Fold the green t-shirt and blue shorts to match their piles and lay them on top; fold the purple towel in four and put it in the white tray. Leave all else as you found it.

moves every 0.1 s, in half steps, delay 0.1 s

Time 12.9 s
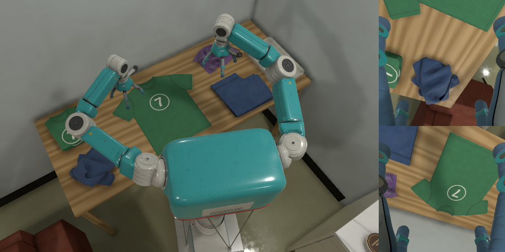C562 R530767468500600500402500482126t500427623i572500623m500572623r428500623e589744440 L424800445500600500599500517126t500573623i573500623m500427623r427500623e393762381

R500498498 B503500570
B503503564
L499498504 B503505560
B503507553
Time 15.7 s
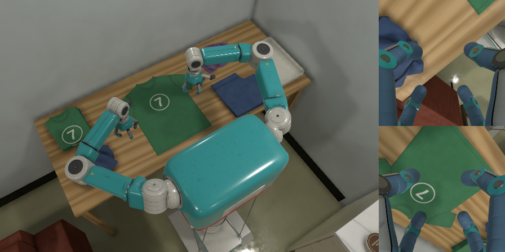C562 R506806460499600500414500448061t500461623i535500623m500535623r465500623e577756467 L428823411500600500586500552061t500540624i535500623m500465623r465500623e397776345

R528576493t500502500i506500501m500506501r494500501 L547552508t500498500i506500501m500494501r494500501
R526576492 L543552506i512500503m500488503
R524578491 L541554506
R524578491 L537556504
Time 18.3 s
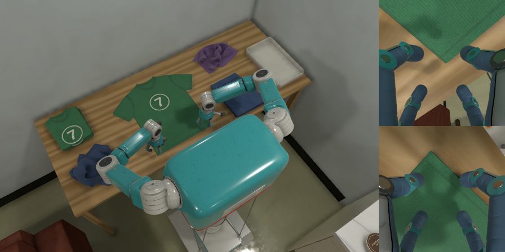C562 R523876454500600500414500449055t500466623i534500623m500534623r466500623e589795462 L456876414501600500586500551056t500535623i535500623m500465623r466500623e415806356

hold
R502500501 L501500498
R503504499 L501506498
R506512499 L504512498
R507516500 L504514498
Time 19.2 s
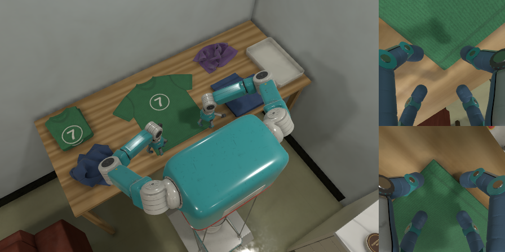C562 R525882455500600500414500449055t500466623i534500623m500534623r466500623e590797461 L457882414501600500586500551056t500535623i535500623m500465623r466500623e417808356

R509520501 L504520498
R509520501 L504520498
R509518501 L504518498
R508516502 L503516499
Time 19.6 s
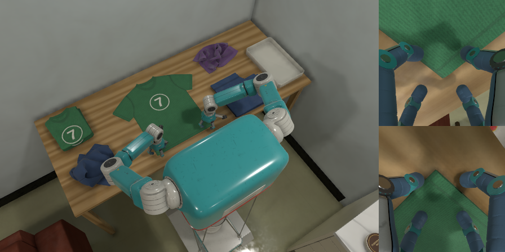C562 R527887455500600500414500449055t500466623i534500623m500534623r466500623e590799460 L458887414501600500586499551056t500535623i535500623m500465623r466500623e419810356

R506512501 L503512499
R503508499 L503506499
L501502498
R501498498
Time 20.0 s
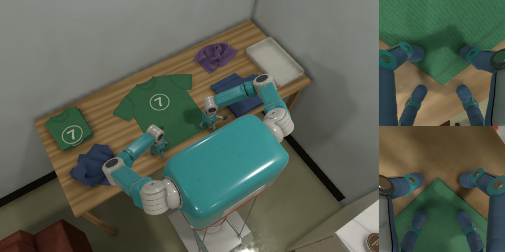C562 R528889456500600500414500449055t500466623i534500623m500534623r466500623e591801459 L458889414501600500586499551056t500535623i535500623m500465623r466500623e420812356

hold
hold
R502500501 L501500498
R500502500 L501502498
R501502498 L501502498
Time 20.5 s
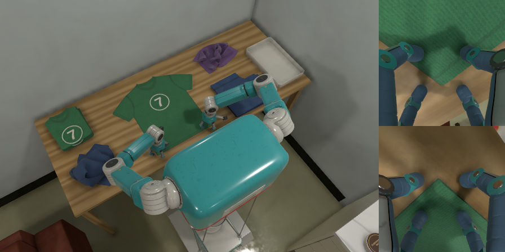C562 R528890456500600500414500449055t500466623i534500623m500534623r466500623e591801459 L458890414501600500586499551056t500535623i535500623m500465623r466500623e420812356

R501502498 L501502498
L501502498
hold
L501500498499500502500
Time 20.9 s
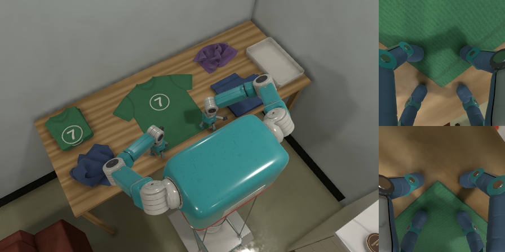C562 R528891456500600500414500449055t500466623i534500623m500534623r466500623e590801459 L458890414501600500586499551056t500535623i535500623m500465623r466500623e420812356

hold
hold
R501500498 L501502498t500500501i500500501
R501502498m500501501 L501504498
R500502500 L499506497
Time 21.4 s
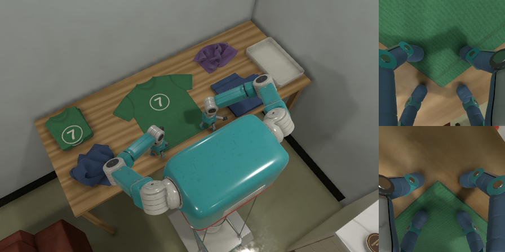C562 R528891456500600500414500449055t500466623i534500623m500534623r466500623e591802459 L458890414500600500586500551056t500534623i535500623m500465623r466500623e421812357

R500504500 L499508497
hold
Rr499500501
Rm500502501 Li501500501
hold
Rt500503501i496500501m500497501r503500501 Lt500496500i496500500m500504500r504500500
Rt500504500i496500500m500496500r505500500 L499506497t500495500i495500500
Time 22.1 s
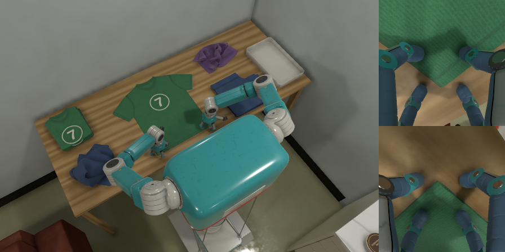C562 R528891456499600500414499449054t500466623i534500623m500534623r466500623e591802459 L458890414500600501586499551055t500534623i534500623m500465623r466500623e421812356

R503502499t500504500i495500500m500495500r505500500 L499504497t500495500m500505500r504500500
Rt500505500i495500500m500495500r505500500 Lt500495500i495500500m500505500r504500500
Rt500505500i495500500m500495500r505500500 Lt500495500i495500500m500504500r504500500
Rt500505500i495500500m500495500r505500500 L498502496t500495500i495500500m500504500r504500500
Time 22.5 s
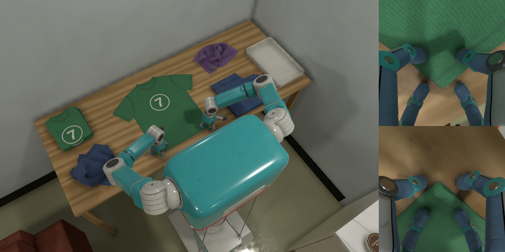C562 R528891456499600500414499449047t500471623i529500623m500531623r470500623e591802459 L458890414500600501586499551046t500530623i531500623m500470623r470500623e421812356

Rt500505500i495500500m500495500r505500500 Lt500495500i495500500m500504500r504500500
Rt500505500i495500500m500495500r505500500 Lt500494500i495500500m500504500r504500500
Rt500505500i495500500m500495500r505500500 Li495500500m500504500r504500500
Rt500505500i495500500m500495500r505500500 Lt500494499i495500500m500504500r504500500
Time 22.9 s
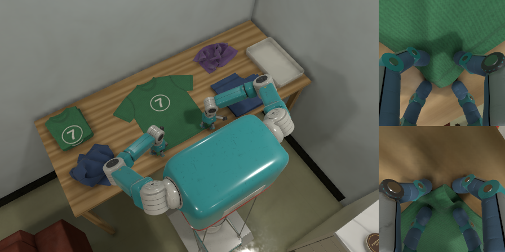C562 R528891456499600500414499449037t500477623i524500623m500528623r474500623e591802459 L458890414500600501586499551038t500526624i526500623m500475623r475500623e421812357

Rt500505500i495500500m500494500r505500500 L498504496t500499499i495500500m500504500r504500500
Rt500505500i495500500m500497500r506500500 Li495500500m500505500r504500500
Rt500505500i495500500m500499500r506500500 Li495500500m500505500r504500500
Rt500505500i495500500r506500500 Li495500500m500505500r505500500
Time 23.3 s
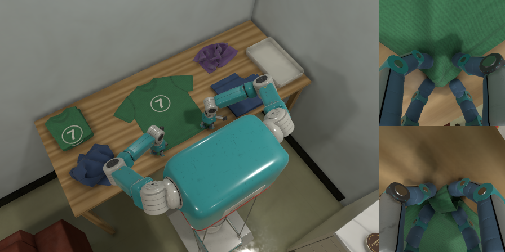C562 R528890455499600500414499449030t500483623i518500623m500526624r479500624e591802459 L458890414500600500586499551032t500524623i521500623m500479623r479500623e421812357

Rt500505500i494500499m500499499r506500499 Li495500500m500505500r505500500
Rt500505500i494500500r506500500 Li495500500m500505500r505500500
Rt500505500i495500500r506500500 Li495500500m500505500r505500500
Rt500505500i495500500m500499500r505500500 Li495500500m500505500r505500500
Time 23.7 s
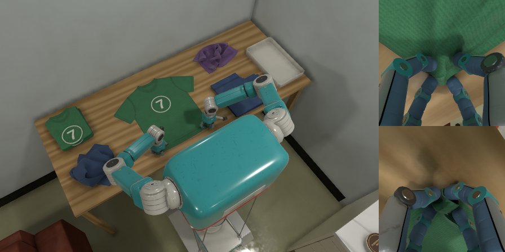C562 R528891456499600500414499449024t500489623i512500623m500527623r485500623e591802459 L458890414500600500586500551026t500525623i516500623m500485623r484500623e421812357

Rt500505500i494500500r506500500 Lt500500501i495500500m500505500r506500500
Rt500506500i494500500r506500500 Li495500500m500506500r506500500
Rt500503499i492500500m500499500r501500499 Li495500500m500506499r507500499
Rt500502498i490500500 Li494500500m500507499r508500499
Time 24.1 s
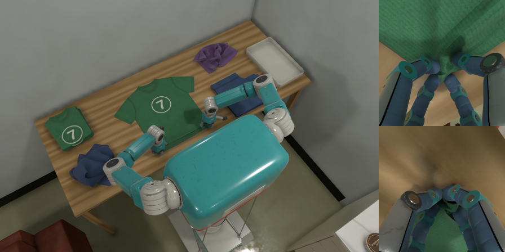C562 R528890456499600500414499449022t500492625i510500625m500527623r489500625e591801459 L458890414500600500586500551022t500525624i512500623m500489624r487500624e421812357

Rt500511494i483500493m500490496r513500493 Lt500500499i494500499m500508499
Rt500524484i470500474m500471485r532500478 Li493500499m500510500r504500498
Rt500534472i460500451m500459470r543500459 Lt500492497i489500494m500517494r515500492
Rt500535468i458500445m500465471r545500452 Lt500478490i472500478m500531475r533500476
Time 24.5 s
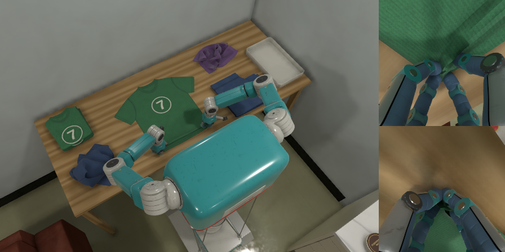C562 R528890455500600500414500449011t500493624i505500626m500517620r489500624e591801459 L458890414500600500586500551020t500525623i509500625m500491626r489500626e421812357

Ri459500448m500474478r544500453 Lt500469481i462500459m500540453r544500456
Lt500473480i462500455m500543445r546500448
Lt500484488r546500448
Li464500458m500543448
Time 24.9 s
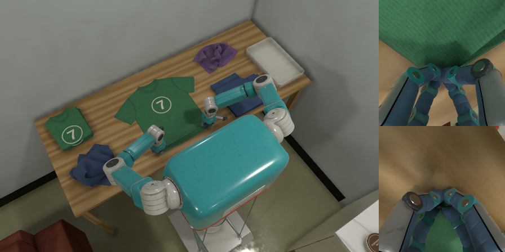C562 R528891456500600500414500449002t500494623i505500625m500510616r490500623e590802459 L458890414500600500586500551000t500505615i502500620m500494625r490500624e421812357

hold
hold
R501498498 L501498498
R501492498e498490503 L501492498
R502482497502500501500 L501484498502500501500
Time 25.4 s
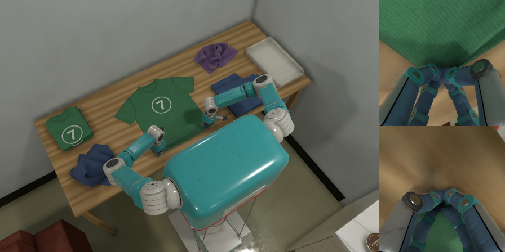C562 R528890455500600500414500449002t500494623i505500625m500510616r490500623e590802459 L458890414500600500586500551000t500505615i502500621m500494625r490500624e421812357

R500474496 L502474497i463500457
R501466494502500501500 L501464494503500502500
R499460494503500502500 L502460497e485492491
R499456494 L500458496503500502500
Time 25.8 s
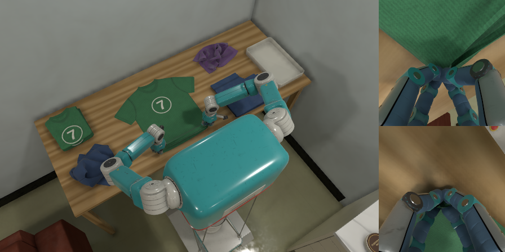C562 R528885455499600501414500449002t500494623i505500625m500510616r490500623e591798460 L458884413499600502586500551000t500505615i502500621m500494625r490500625e418810356

R500456493503500502500 L501456494m500544447
R500456493 L503456495503500502500
R500456493502500501500 L503456495
R500456493503500502500 L503456495502500501500
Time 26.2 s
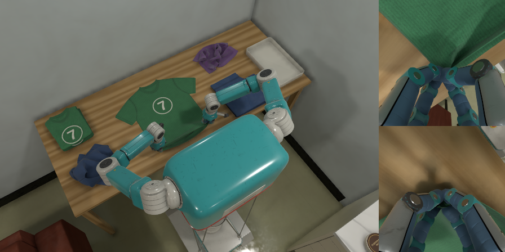C562 R527876453498600504414500449002t500494623i505500625m500510616r490500623e594794462 L458876412497600504586500551000t500505615i502500621m500494625r490500625e415807355

R500456493 L500456496503500502500
R500456493504500500500 L501456494
R500456493 L501456494502500501500
R500456493503500502500 L501458494503500502500
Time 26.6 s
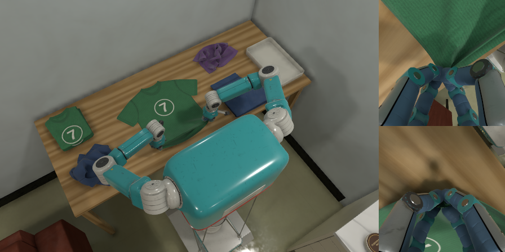C562 R527867452497600506414500449002t500494623i505500625m500510616r490500623e595789463 L459866411496600506586500551000t500505615i502500621m500494625r490500625e412803355

R499458494 L501460494
R499464494502500501500 L503464495502500501500
R500470496502500501500 L502470497502500501500
R500478496 L501478498
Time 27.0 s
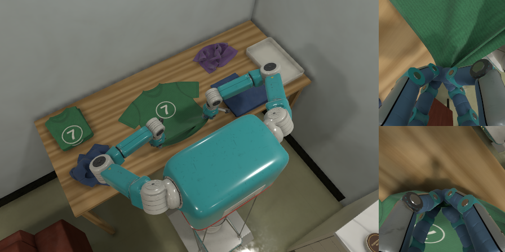C562 R527859451495600508414500449002t500494623i505500625m500510616r490500623e596785465 L459859411495600508586500551000t500505615i502500621m500494625r490500625e410800355

R500484496502500501500 L501482498502500501500
R499490497
R501494498
hold
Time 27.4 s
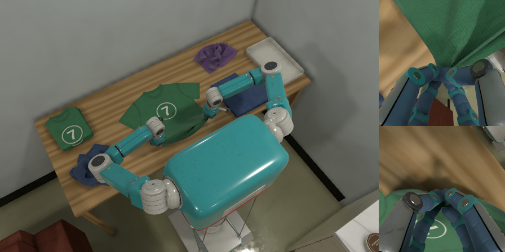C562 R527856451495599509414500449002t500494623i505500625m500510616r490500623e596784465 L459856411495599509586500551000t500505615i502500621m500494625r490500624e409798355

hold
hold
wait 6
R498492499 L499492497
R498486499 L499486497
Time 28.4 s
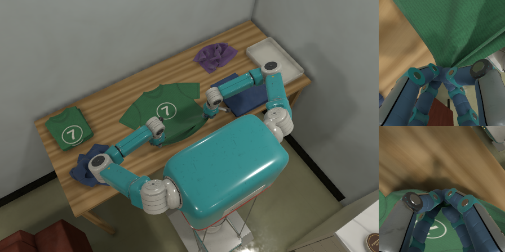C562 R527856451495600509414500449002t500494623i505500625m500510616r490500623e596784465 L459856411495600508586500551000t500505615i502500621m500494625r490500624e410798355

R498480496 L498480496501500498500
R499476494 L498476496
R499470494501500503500 L496470495
R496466495 L496464495503500499500
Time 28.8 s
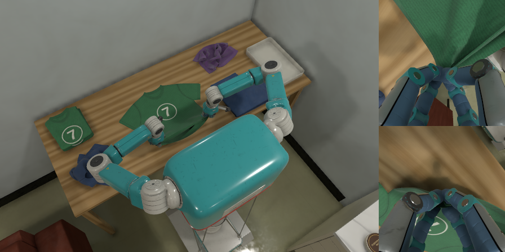C562 R526853450495600509414500449002t500494623i505500625m500510616r490500623e596782465 L458853410496600509586499551000t500505615i502500621m500494625r490500624e408797355

R494460494e499476506 L495458492
R494454491499500502500e499472506 L494456491
R495450492501500503500e500472504 L494452491503500499500
R496446491501500503500 L496446491
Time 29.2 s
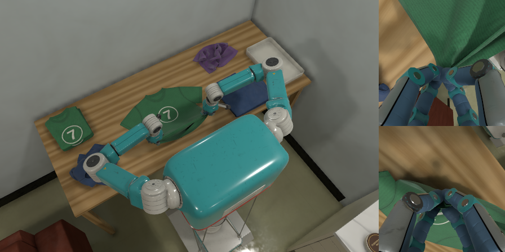C562 R525845449493599509414498449002t500494623i505500625m500510616r490500623e596777466 L457845409496599510586498551000t500505615i502500621m500494625r490500624e406793354

R496442488501500503500 L495442490501500498500
R496442488501500503500 L496440488501500498500
R495440490501500503500 L496440488503500499500
R496440488 L497440489504500498500
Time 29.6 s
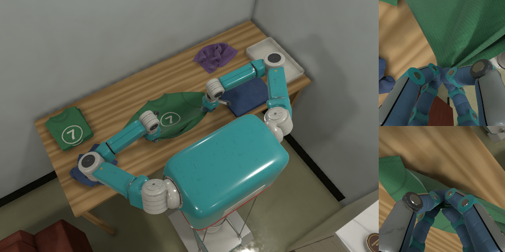C562 R524833447491599509414497449002t500494623i505500625m500510616r490500623e595771467 L456833407497599512586497551000t500505615i502500621m500494625r490500624e403787353

R498440487498500503500 L498440487
R499442486500500504500 L498442487503500499500
R501442487 L498442487503500499500
R501444487501498503500 L499442486
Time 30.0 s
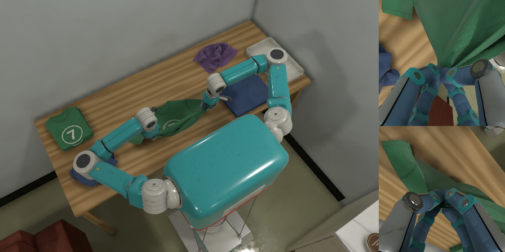C562 R523821445489599509414495449002t500494623i505500625m500509616r490500623e595765467 L455821405498599514586495551000t500505615i502500621m500494625r491500624e401780352

R501444487 L501444487501500498500e489462495
R501444487499500502500 L503442488504500498500e488450493
R503444488500500504500 L503442488e493450496
R504444486 L504444486503500499500
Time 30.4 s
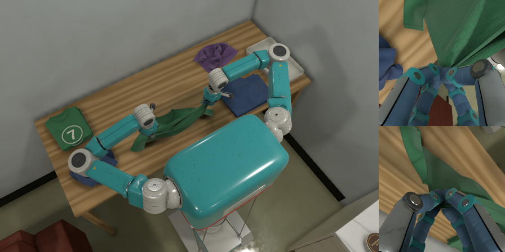C562 R523809443487599509415493448002t500494623i505500625m500509616r490500623e595758467 L455809402499599516586493551000t500505615i502500621m500494625r491500624e399771351

R507444485501500503500 L507446485504500498500
R508446484502500504500 L508446484506500499500
R509446482501500506500 L509446482504500500500
R509446477501500506500 L511446479504500500500e498452492
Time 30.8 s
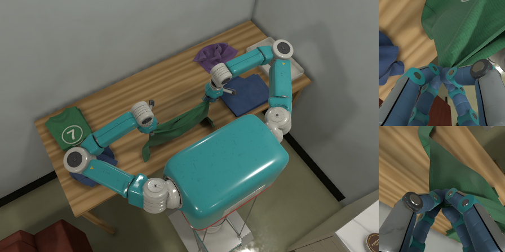C562 R524798440484598510415491448002t500494623i505500625m500509616r490500623e596752467 L456798399500598519586491550000t500505615i502500621m500494625r490500624e398764350

R513446475502500504500e505462491 L513446475504500500500e497442486
R514448473502500504500e506460490 L512446472504500500500e498452487
R513448471 L515446472504500498500e498460487
R516450470500500504500 L516448470504500498500e501468491
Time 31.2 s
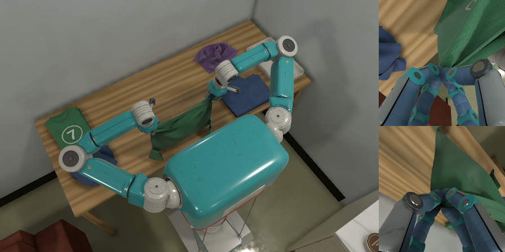C562 R526787435481597511415489448001t500495623i505500624m500509616r490500623e598744465 L458787394499598522586489550000t500505615i502500621m500494625r490500624e397753348

R516450470501500506500 L516450470504500500500e505468496
R518452471502500504500 L517454468504500500500e504468493
R518458471 L518458471
R514462473501500503500 L516462474503500499500
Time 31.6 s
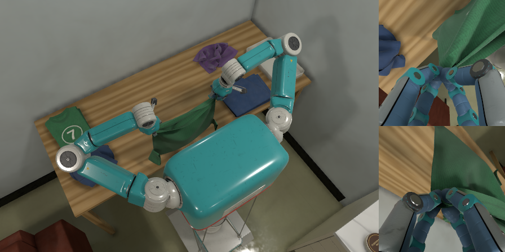C562 R529776429478597512416487448001t500495623i505500624m500509616r490500623e599737463 L461776388500597525586487550000t500505615i502500621m500494625r490500624e398746346

R512466477502500504500 L514466478503500499500
R513470480 L513470480503502499500
R512476481501500503500 L510474480503502499500
R509480485 L508480484503500499500
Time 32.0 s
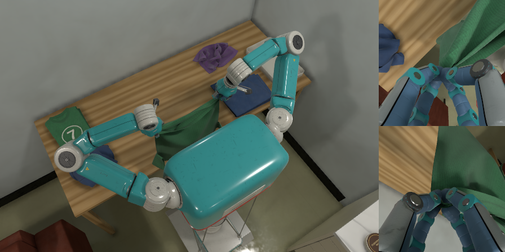C562 R532769424476596514416486448001t500495623i505500624m500509616r490500623e600732461 L464770384500596527586486549000t500505615i502500621m500494625r490500624e399740345

R506484490 L507484488
R505486491 L505488491
L502492497
L501496498
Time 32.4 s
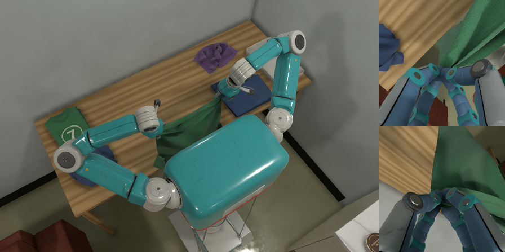C562 R534766422475596513416485448001t500495623i505500624m500509616r490500623e601730460 L465766381500596528586485549000t500505615i502500621m500494625r490500624e400738344

hold
hold
hold
hold
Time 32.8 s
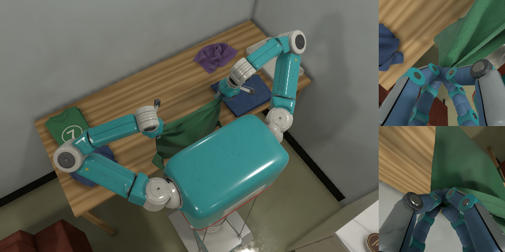C562 R534766421475596513416485448001t500495623i505500624m500509616r490500623e601730460 L465766381500596528586485549000t500505615i502500621m500494625r490500624e400738345

hold
hold
hold
hold
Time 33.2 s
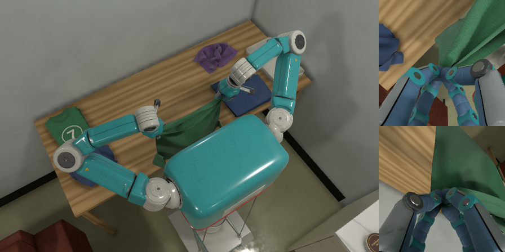C562 R534766421475596513416485448001t500495623i505500624m500509616r490500623e601730460 L465766381500596528586485549000t500505615i502500621m500494625r490500624e400738345

hold
hold
hold
hold
